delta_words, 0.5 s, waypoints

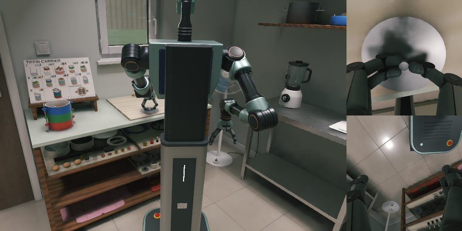R 313 671 1245, 0 100 0, -100 0 -6, 126, tips 0 -75 146, 12 74 147, -12 74 147. L -160 647 1671, 1 100 0, 97 0 24, 10, tips 0 15 130, 12 -12 131, -12 -11 131. Base. Camera 1465, 1 38 93, 100 -3 0

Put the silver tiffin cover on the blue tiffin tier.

R right 0i500500500m500500500 L up 9 close 10t500490495i500509495m500508496 B500500500
